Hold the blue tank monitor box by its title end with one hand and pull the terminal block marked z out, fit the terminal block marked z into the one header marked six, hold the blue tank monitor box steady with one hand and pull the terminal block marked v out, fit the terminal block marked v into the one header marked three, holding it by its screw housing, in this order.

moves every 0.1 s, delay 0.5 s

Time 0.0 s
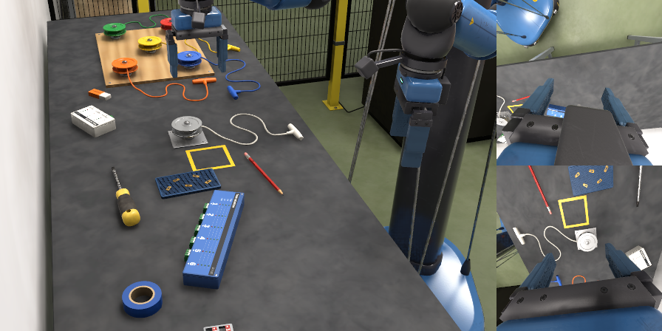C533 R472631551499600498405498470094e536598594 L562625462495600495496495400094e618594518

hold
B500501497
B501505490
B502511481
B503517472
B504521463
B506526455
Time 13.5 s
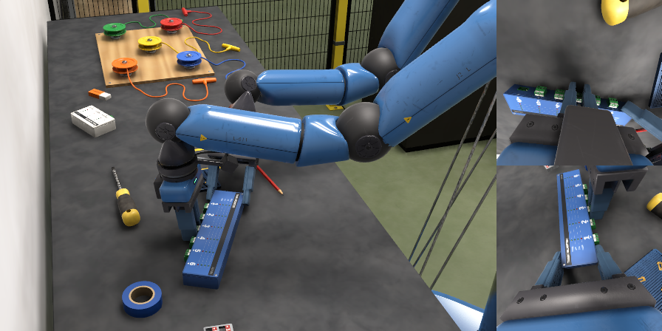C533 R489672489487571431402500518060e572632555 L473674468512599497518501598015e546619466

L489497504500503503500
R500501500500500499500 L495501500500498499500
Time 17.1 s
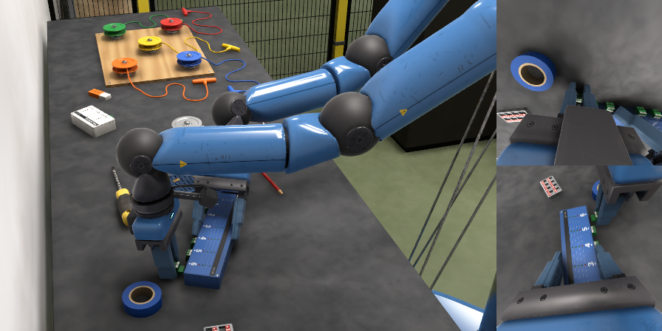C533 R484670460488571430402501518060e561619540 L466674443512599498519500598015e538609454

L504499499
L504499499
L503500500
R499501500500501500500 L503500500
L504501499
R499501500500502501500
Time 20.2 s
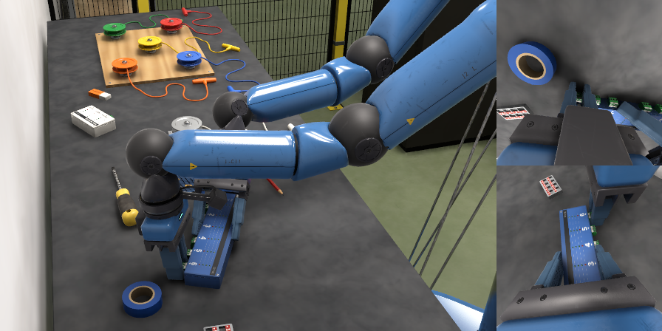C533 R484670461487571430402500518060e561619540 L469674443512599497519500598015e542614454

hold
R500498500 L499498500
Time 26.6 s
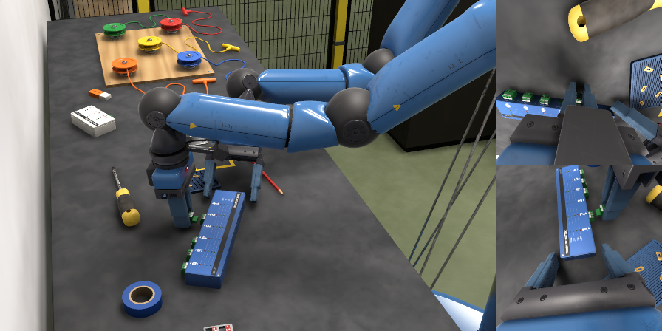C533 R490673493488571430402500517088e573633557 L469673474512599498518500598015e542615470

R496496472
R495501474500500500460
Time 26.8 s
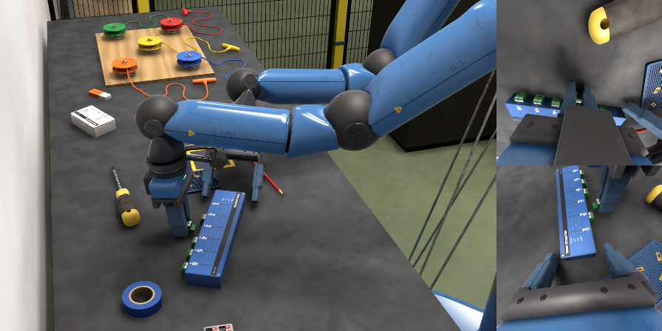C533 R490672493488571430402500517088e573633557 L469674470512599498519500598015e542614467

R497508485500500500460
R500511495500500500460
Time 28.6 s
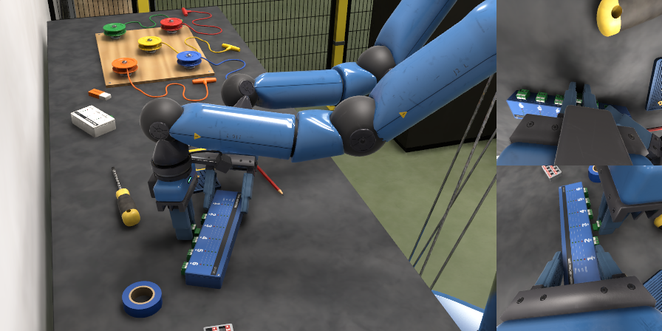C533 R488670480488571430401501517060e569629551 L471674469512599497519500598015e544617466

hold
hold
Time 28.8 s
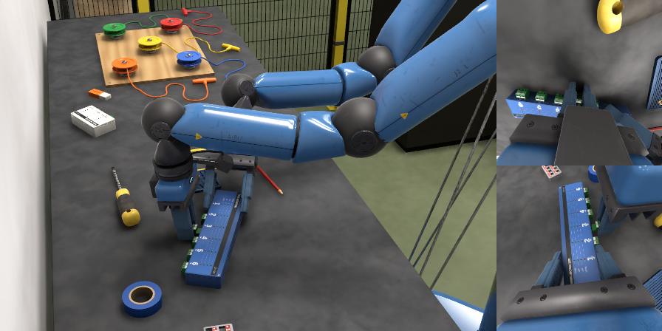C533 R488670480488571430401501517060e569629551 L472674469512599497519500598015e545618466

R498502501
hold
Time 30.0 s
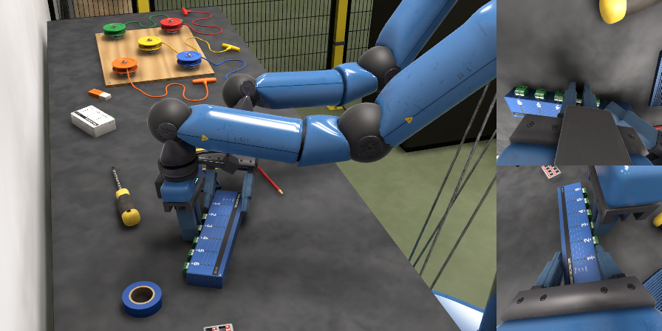C533 R488670480487570430402500518060e569630551 L474675468512599497519500598015e547620466

R497501500501502500500 L502500500500500499500
R501501500500500499500 L500499501
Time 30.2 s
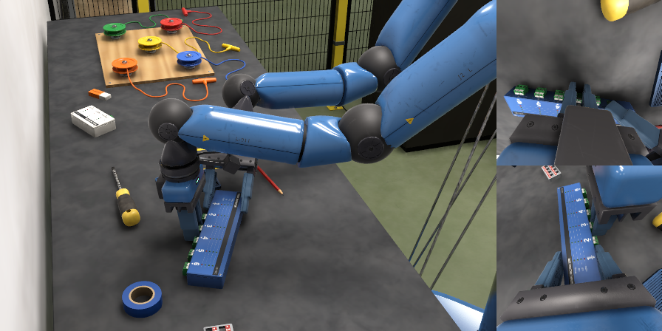C533 R488670480487570430402500518060e569630551 L474675468512599497519500598015e547620466

R503501499500499498500 L498499501500500500500
R504501499 L498498501
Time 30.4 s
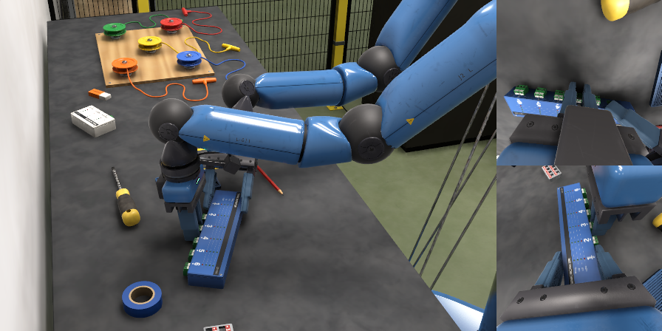C533 R488670480487570430402500517060e569629551 L474675468511599498519500598015e547620466

hold
hold
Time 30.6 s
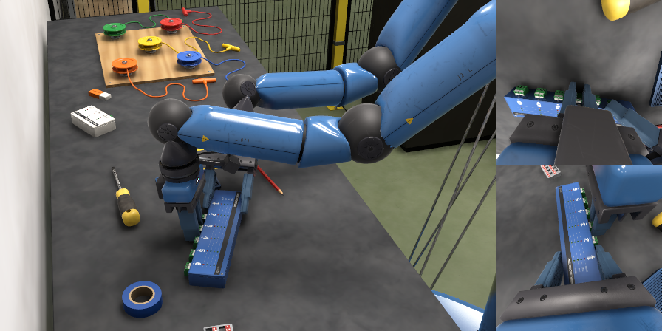C533 R488670480487571430402499518060e570630551 L474675468512599498518500598015e547620466

hold
R502501499500499499524 L499499501500500501510
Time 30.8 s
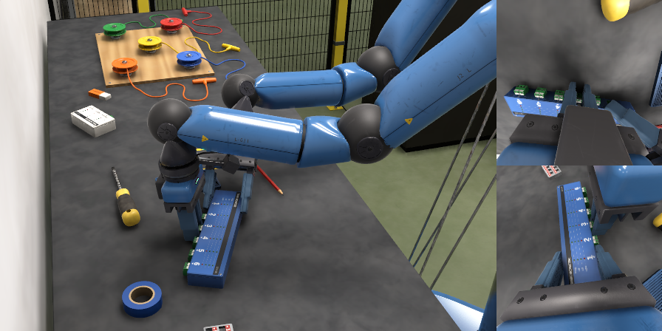C533 R488670480488571431401500517060e569629551 L474675468512599497518500598015e547620466

R501501499500500500528 L500499500
hold
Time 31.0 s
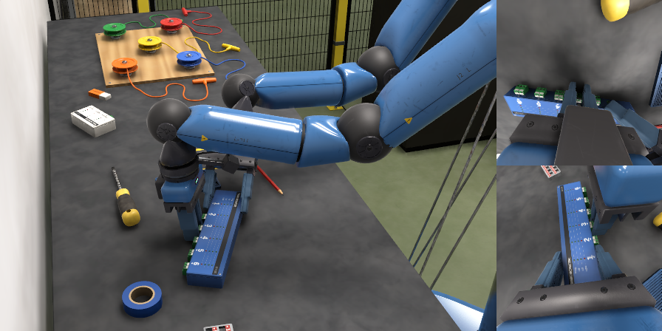C533 R488670480488571431402500518060e569629551 L474675468513599497519500598015e547620466

hold
hold
hold
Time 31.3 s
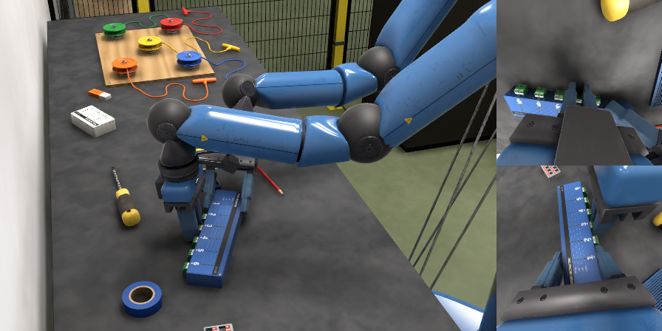C533 R488670480487571431402500518060e569630551 L474675468512599497519500598015e547620466

L500500500
R500498502 L499499500
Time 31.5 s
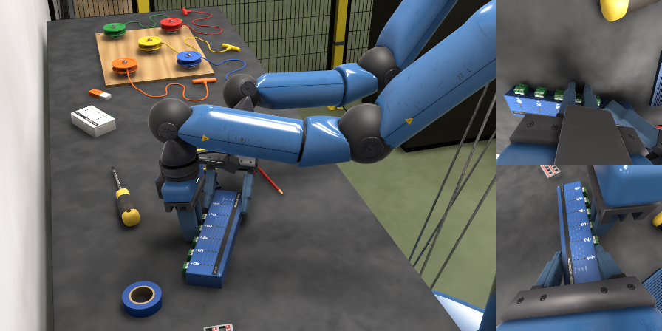C533 R488670480487571431402499518060e570630551 L474674468512599497519501598024e547620466

R501493507 L495495501
R502488512 L489490502
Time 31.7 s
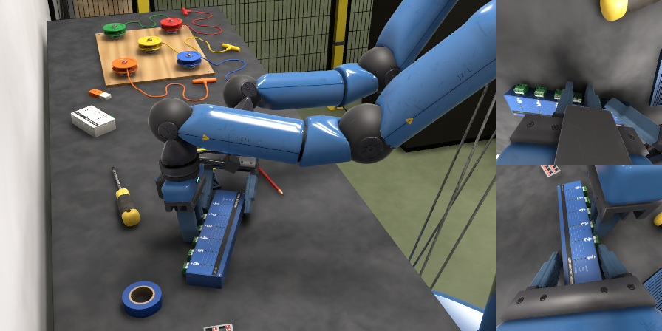C533 R488671480487571431402500518078e570630551 L474674468512599497519500598025e547620466

R504483517 L485486503
R506479520499500501500 L484483504500500502500
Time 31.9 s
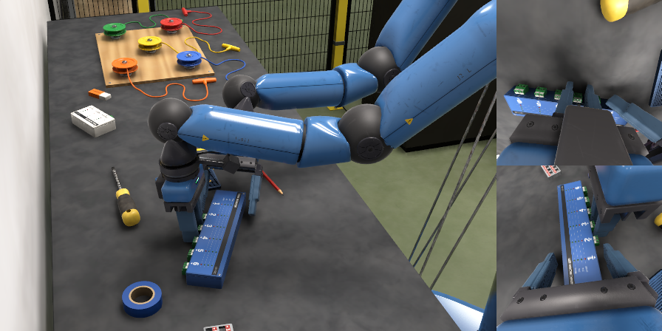C533 R488671480487571431402500518088e570630551 L474674468512599497519500598025e547620466

R511476522498500505500 L483478504501500506500
R516473523496499509506 L481473504501500510540
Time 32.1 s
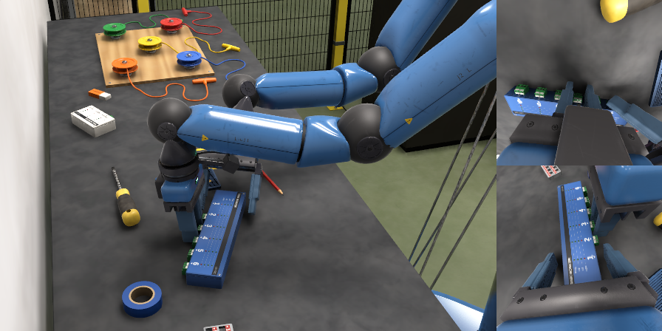C533 R488670481488571431402500518088e570630551 L474674468512599497519500598025e547620466

R519473523496499510500 L480471504500500512540
R518475521496500509500 L481471505500500512540
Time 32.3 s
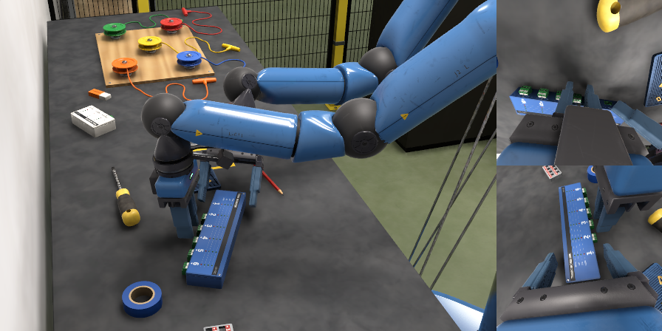C533 R489667484487571431402500518088e570631553 L471672469512599497519500598025e544618466

R514480517496500508500 L484477504501500509540
R510486512497500506500 L488484503501500507540
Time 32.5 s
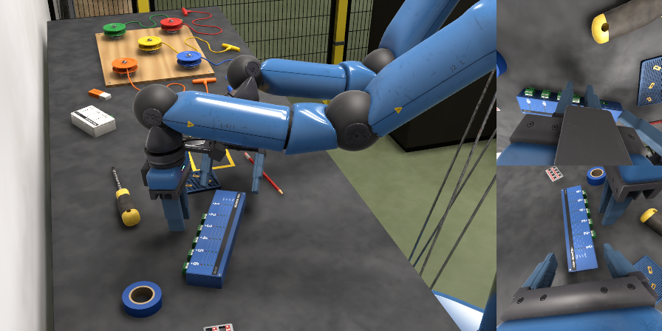C533 R490662489486570430402498518088e572632555 L467668469509600498519501598025e541614467

R505493506 L493491501500500504540
L498497500500500501530
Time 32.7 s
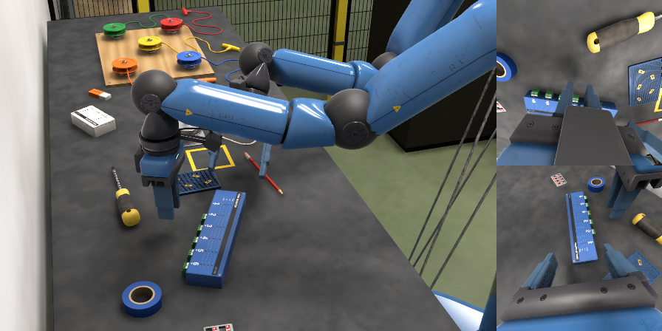C533 R494656494481567428402491518088e578636558 L462661470501600498518501598025e541614467

hold
hold
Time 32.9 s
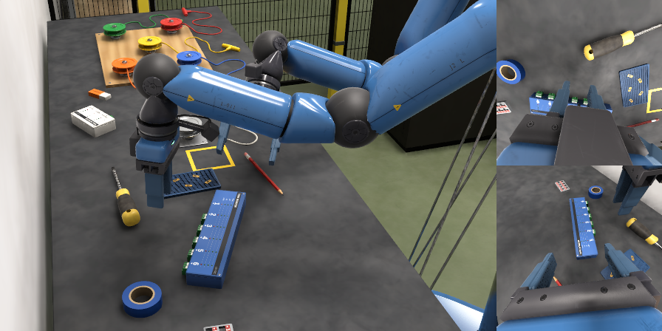C533 R498650499476563426403485518094e584639561 L458655471492600499518503598043e541613467

hold
hold
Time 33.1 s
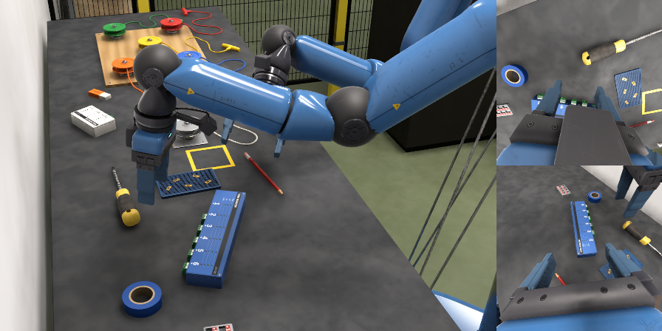C533 R500648501474561425403482519094e587640563 L456653472489599499518503598064e540613468

hold
hold
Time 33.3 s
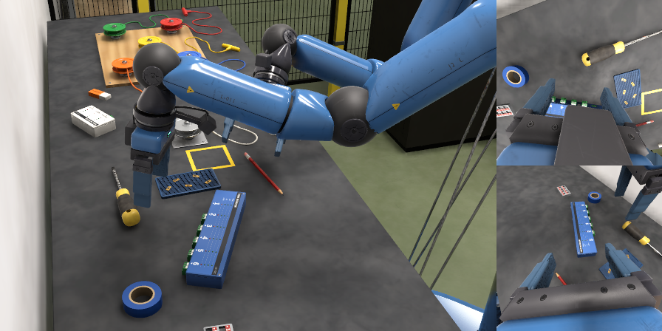C533 R500648501474561425403482519094e588640563 L456652472488599499518503598094e540613468

hold
hold
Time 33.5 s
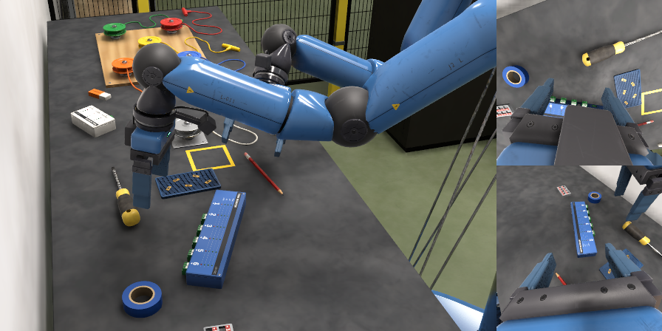C533 R500648501474561425403482519094e588640563 L456652472488599499518503598094e540613468

hold
hold
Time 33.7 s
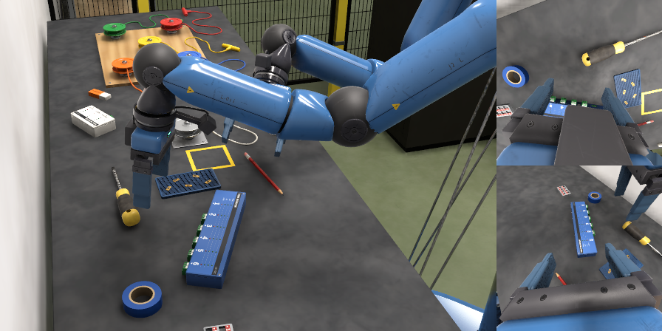C533 R500648501474561425403482519094e588640563 L456652472488599499518503598094e540613468

hold
hold
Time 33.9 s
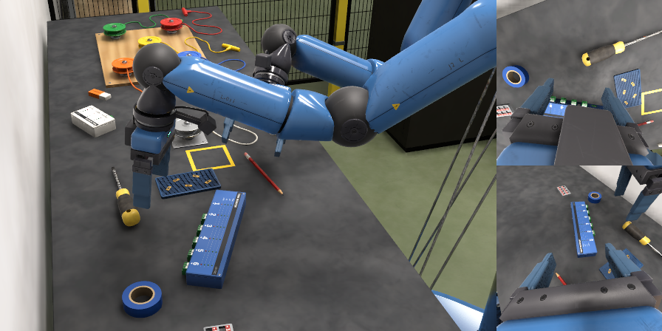C533 R500648501474561425403482519094e588640563 L456652472488599499518503598094e540613468

hold
hold
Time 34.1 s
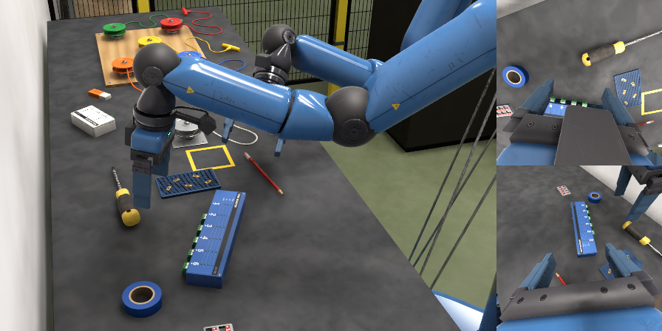C533 R500648501474561425403482519094e588640563 L456652472488599499518503598094e540613468

done
